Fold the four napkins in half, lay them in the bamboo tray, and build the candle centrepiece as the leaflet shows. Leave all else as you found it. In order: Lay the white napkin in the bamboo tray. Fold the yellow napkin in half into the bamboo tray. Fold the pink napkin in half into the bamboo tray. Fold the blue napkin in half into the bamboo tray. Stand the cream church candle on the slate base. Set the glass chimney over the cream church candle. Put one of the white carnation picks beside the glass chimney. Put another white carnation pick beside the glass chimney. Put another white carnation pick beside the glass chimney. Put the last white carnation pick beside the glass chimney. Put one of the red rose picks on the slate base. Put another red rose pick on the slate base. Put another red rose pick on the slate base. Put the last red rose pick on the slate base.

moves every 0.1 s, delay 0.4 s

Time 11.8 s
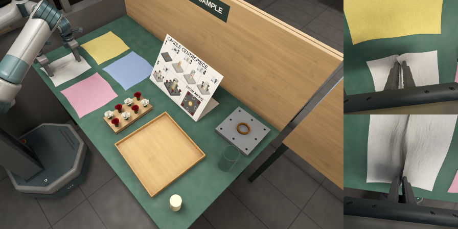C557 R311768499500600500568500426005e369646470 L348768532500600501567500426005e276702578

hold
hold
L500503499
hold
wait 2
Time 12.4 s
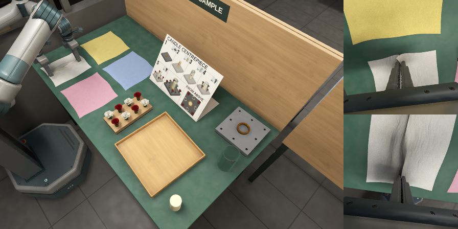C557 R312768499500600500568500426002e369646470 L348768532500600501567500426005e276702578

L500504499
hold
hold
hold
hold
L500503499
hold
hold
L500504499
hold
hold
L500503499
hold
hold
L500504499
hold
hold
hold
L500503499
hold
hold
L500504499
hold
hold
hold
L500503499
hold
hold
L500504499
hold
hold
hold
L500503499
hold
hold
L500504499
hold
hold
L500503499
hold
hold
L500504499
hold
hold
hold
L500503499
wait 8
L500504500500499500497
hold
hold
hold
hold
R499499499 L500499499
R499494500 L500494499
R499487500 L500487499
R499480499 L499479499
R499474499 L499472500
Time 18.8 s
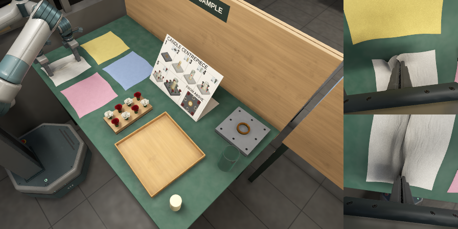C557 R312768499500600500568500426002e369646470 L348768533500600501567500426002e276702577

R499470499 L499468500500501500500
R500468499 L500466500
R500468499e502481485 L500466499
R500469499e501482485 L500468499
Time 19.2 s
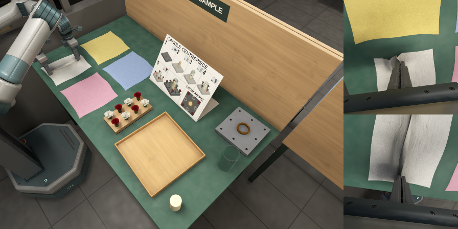C557 R311764500500600500568500426002e369642468 L348763532500600501568500426002e276698578

R499470499 L500469499
R499471499 L500471499
R500472499500501499500 L500472499499500500500
R501474499 L502474498500501500500
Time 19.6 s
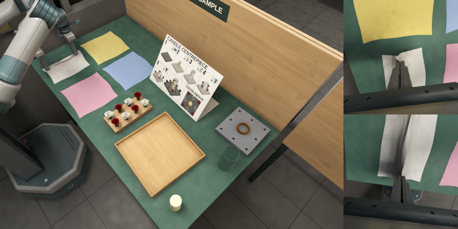C557 R312753500500600500568500426002e370636462 L348752533500600500567500426002e277692578

R503475498500502500500 L504475498
R506476497 L508476496500502500500
R510476496500502500500 L512476495500502500500
R514477495500502500500 L516477494
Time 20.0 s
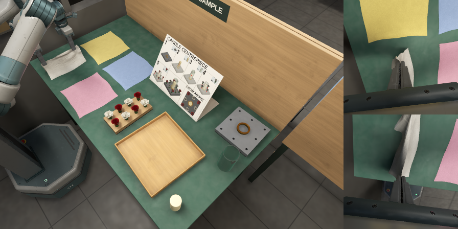C557 R311744500500600500567500426002e371632459 L348743533500600500567500426002e277688578

R517477494e511490479 L519478492500502499500e518483489
R521479493499502500500e514491476 L523478491e519476487
R523479492500502500500 L526479490500502499500e521472484
R526480492500502500500 L529480489500502499500e523474482
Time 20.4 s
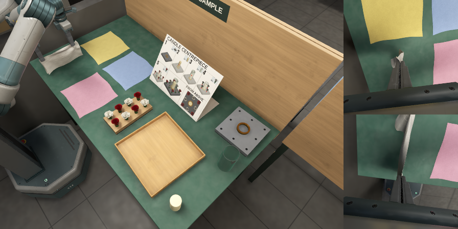C557 R313735499500600500566500425002e373629454 L350734532500600500566500425002e279683576

R529480491500502500500 L531481488
R531481491500502500500 L533482488501502499500
R532483490499502500500 L534484488
R530485491500502499500 L532487488501502500500
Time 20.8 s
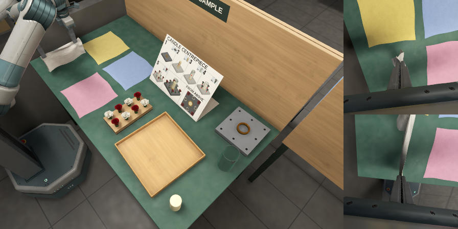C557 R321726497500600500564500423002e379625443 L359726529500600499564500423002e288673570

R526488491 L528489489
R521492493500501499500 L522492491500501499500
R515494495 L516494494500501499500
R509497497 L510497496
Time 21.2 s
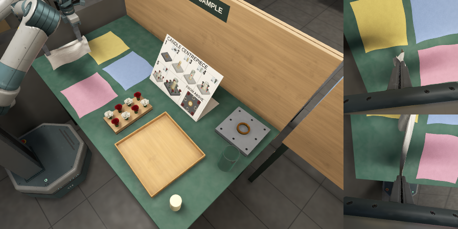C557 R332720494499600500562500422002e386625433 L370720525500600500562500422002e297669563

hold
hold
R499501499500501500500
hold
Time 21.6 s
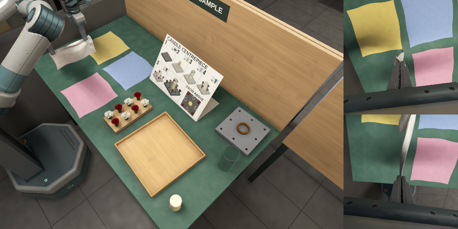C557 R339717492500600500561500421002e389625428 L378717522500600500561500421002e303667558

hold
hold
hold
hold
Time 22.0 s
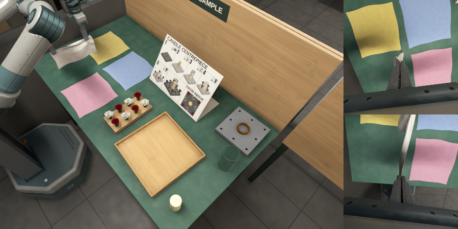C557 R340716492500600500561500421002e389625428 L379717522501600500561500421002e303667558

R498500500
hold
hold
hold
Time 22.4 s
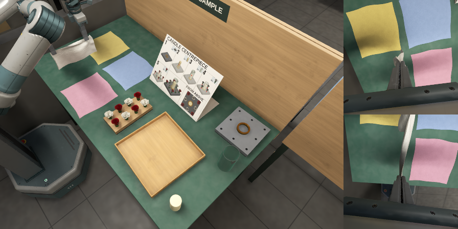C557 R340716492500600500561500421002e390625428 L379717522501600500561500421002e303667558

hold
B500498500
B500494500
R499501499 B500488500
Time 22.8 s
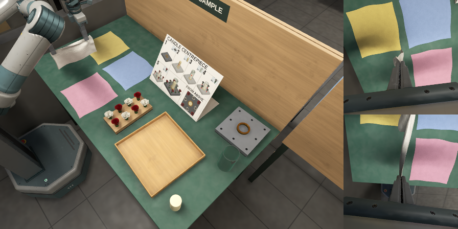C557 R340716492500600500561500421002e389625428 L378717522501600500561500421002e303667558

B500481500
B500474500
B500468500
B500462500
B500457500
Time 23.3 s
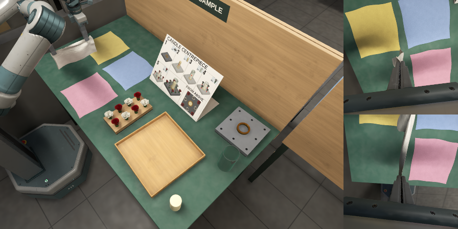C557 R342716490500600500561500421002e392625425 L380717520501600500561499421002e306667555

B500451500
B500446499
B500442499
B500438500
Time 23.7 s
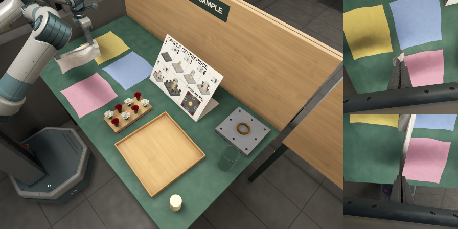C557 R351716479500600500561500421002e403625413 L390717509501600500561499421002e316667543

B500434500
B500431500
B500429499
B500427499
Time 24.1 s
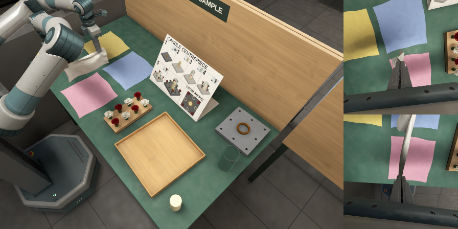C557 R367716462500600500561500420002e419625395 L406717491501600500561500421002e333667525

B500426499
B500425500
B500424500
B500424500
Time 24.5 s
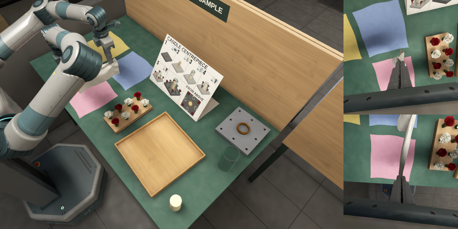C557 R384716443500600500561500420002e433625379 L423717472501600500561500421002e347667508

B500426499
B500428499
B500430500
B500432500
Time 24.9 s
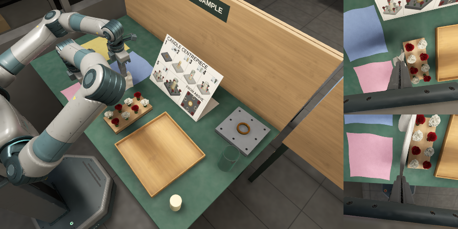C557 R405716419500600500561500420002e455625355 L444717449501600500561500421002e369667485

B500436500
B500440499
B500444500
B500448500
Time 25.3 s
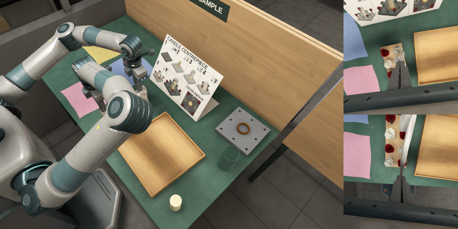C557 R425716396500600500560500420002e475625331 L465717425501600500561500421002e389667462

B500453500
B500459499
B500465499
B500471500
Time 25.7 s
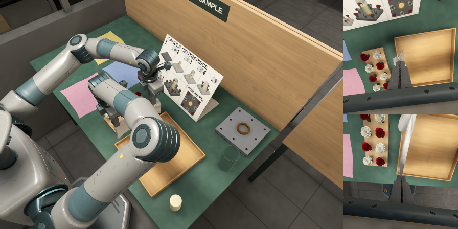C557 R443716376500600500560500420002e492625312 L482717406500600500561500421002e407667442

B500477500
B500484500
B500490500
hold
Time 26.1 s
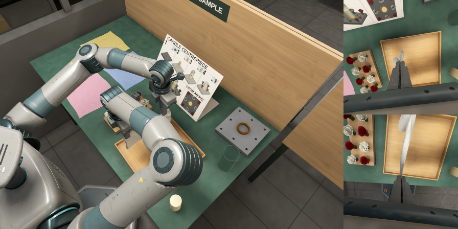C557 R455716363500600500560500420002e504625298 L494717392500600500561500420002e419667429

hold
hold
hold
hold
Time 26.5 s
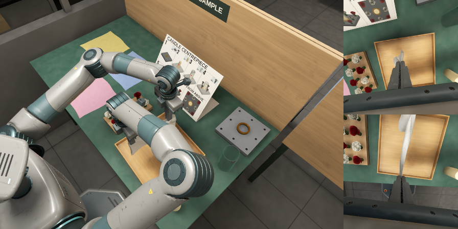C557 R460716357500600500560500420002e509625293 L499717387500600500561500420002e424667423

hold
hold
R502501496 L502500496
R506501492 L506500492
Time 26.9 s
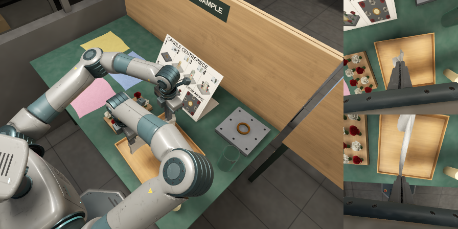C557 R460716357500600500560500420002e509625293 L499717387501600500561500420002e423667423

R512501486 L512501486
R517501481 L517501482
R522502477 L521502478
R524503474e516506468 L524503474
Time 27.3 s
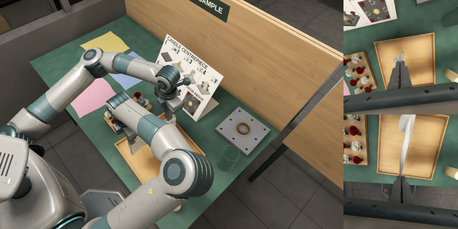C557 R460716357500600500560500420002e510626292 L499717386501600500561499420002e424667422

R525504472e516506466 L525504473
R524504472e515507466 L525504473
R523505473e515509467 L523505474
R522506475e513510469 L522506475
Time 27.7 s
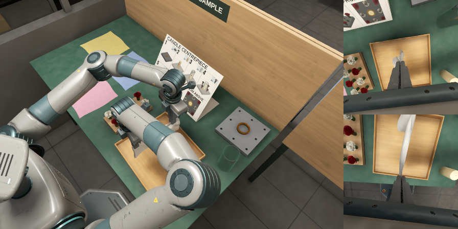C557 R465717352500600500560500420002e513627286 L504717381500600500561500420002e429667418

R521507476499499500500e512510471 L521507477
R519507477 L519507478
R517508479 L518508479
R516509480 L516509480500499500500
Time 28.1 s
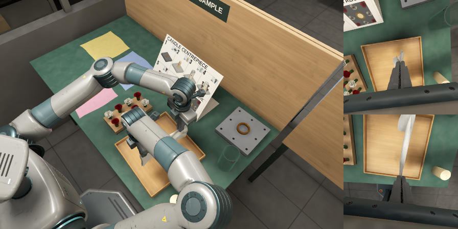C557 R475718342500600500560500420002e520630271 L514718371500600500561500420002e439667406

R515512482 L515511482
R514515483 L513514484
R512520484e509514483 L512520485
R510525485e509515486 L510525486
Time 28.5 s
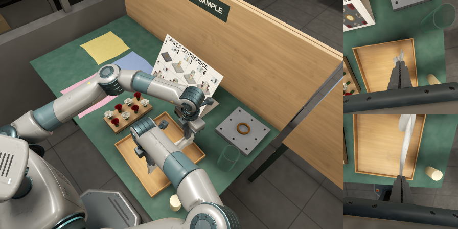C557 R481720335500600500561500421002e523633264 L520720365500600500561500421002e443668400

R508527487e509515490 L508528487
R506526490e509515494 L506526489
R504522492e507512496 L504521492
R502516495 L503516495
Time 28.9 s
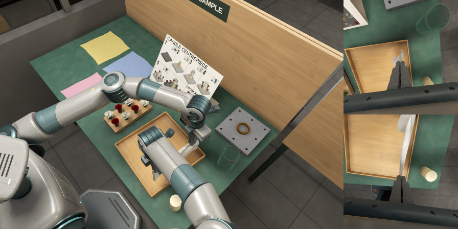C557 R486725329500600500561500421002e526638257 L525725359500600500561500421002e448671393

R500510497 L501509498
hold
hold
R499500500
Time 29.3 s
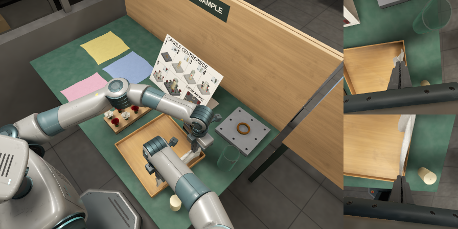C557 R489734325500600500561500421002e529643254 L528734355500600500561500421002e451676389

hold
hold
hold
hold
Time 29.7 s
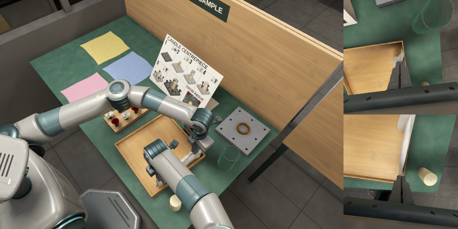C557 R489736324500600500561500421002e530644255 L528736355500600500561500421002e451677389

R498500501 L498501501
hold
hold
hold
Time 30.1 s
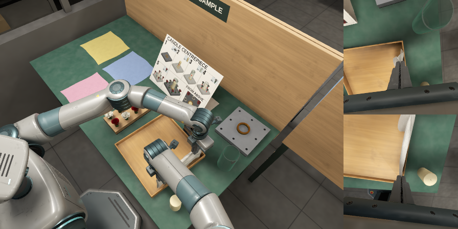C557 R490736324500600500561500421002e530644254 L528736355500600500561500421002e451677389

hold
hold
hold
R499503500 L498502500
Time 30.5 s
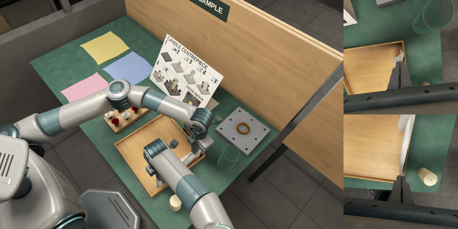C557 R489736325500600500561500421002e529644255 L528736355500600500561500421002e451677389

R499505500 L498504500
R498508500501500500500 L498508500
R498510500 L499510500
R497511501500500499500 L498511502499500499500
R496511503498500498500 L496510504498500498500
R493510507497500497500 L493509508497500497500
R490509511496500497500 L490508511496500497500
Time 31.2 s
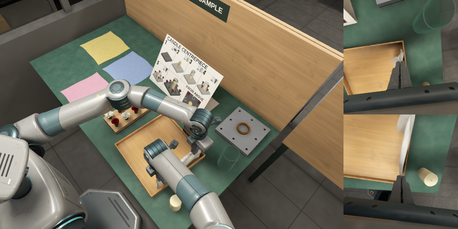C557 R489737325500600500561500421002e530645255 L528737355500600500561500421002e451678390

R489508512496500497500e493492536 L489507512495501497500
R489508513496500497500 L489507513495500497500
R490508512496500497500 L490508512496500497500
R490509511496500496500 L490509511496500497500
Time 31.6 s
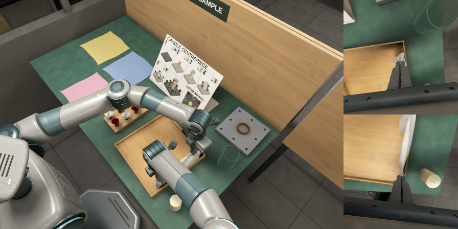C557 R489741326501600499561498421002e530646259 L527741356502600499561498421002e449680393

R491509510496500496500 L491510510496500497500
R491510510496500497500 L491510510496500497500
R491510510496500497500 L491509510496500497500
R491510509496500497500 L492509510496500496500
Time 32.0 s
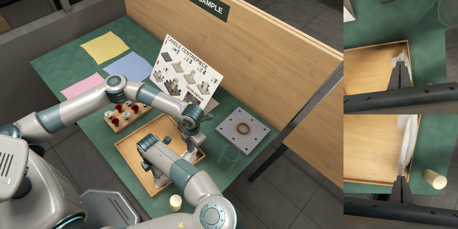C557 R485744330505600493561491421002e527643274 L524744360506600493561491421002e443684404

R491511509496500497500 L492510510496500497500
R491511510496500497500 L492511510496500497500
R492511510496500497500 L492511509496500497500
R492511509496500497500 L492511510496500497500
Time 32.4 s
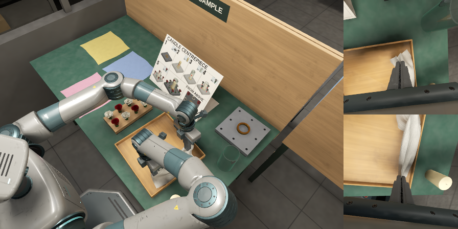C557 R483747333509599489560486422002e525643283 L521746363509599489560486422002e440687410

R492511509497500497500 L492511509496500497500
R492512508497500497500e488504527 L492511509496500497500
R492512509497500497500 L493512508496500497500
R492512508496500497500 L493512508496500497500
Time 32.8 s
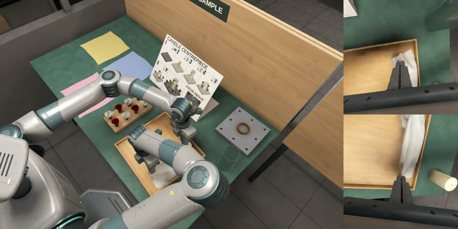C557 R480750337512598484560480423002e522644293 L519750367512598484560480422002e435691416

R493513508496500497500 L493512508497500497500
R493513507496500497500 L493513508497500497500
R493513507497500497500 L493514508497500497500
R493513507497500497500 L493513508496500497500
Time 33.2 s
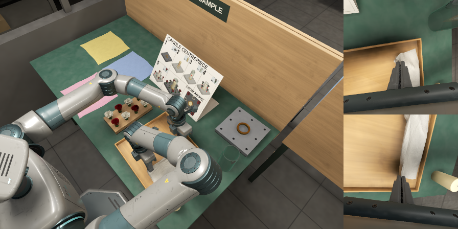C557 R477754340516597480559474424002e517646304 L516754370516596479559473424002e428696422

R493513508497500498500 L493513508497500497500
R493513508497500498500 L493513508497500497500
R494512507498500498500 L494511507498500498500
R494510505498500498500 L495510506498500499500
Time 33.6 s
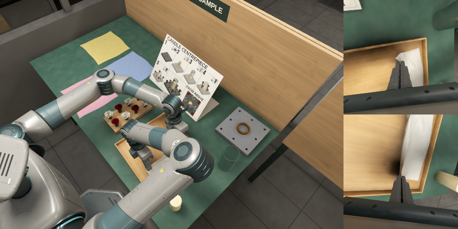C557 R475759343520595475558468425002e513649313 L514759373519595475558468425002e423701426

R496508504 L496507504498500499500
R497506503 L497506503
R498504501
hold
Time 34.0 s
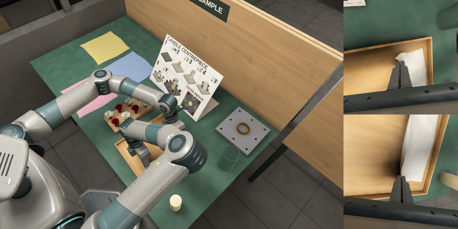C557 R473763346522593472557464426002e510652319 L512763376522593472557464426002e419705429

hold
hold
hold
hold
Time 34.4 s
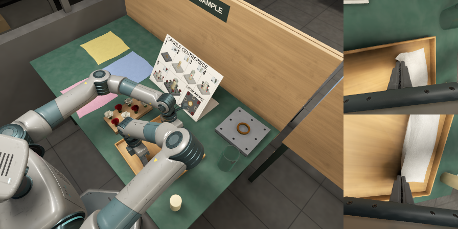C557 R472764347523593471557463426002e509654321 L511764377522593470556463426002e418706430

L500501499
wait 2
R499499500499500499514 L500499499500499499514
R499498500499500499528 L500498499500499499528
R499497501 L499497500
R499496501499500500514 L499496500500500499514
R498496501 L498496501
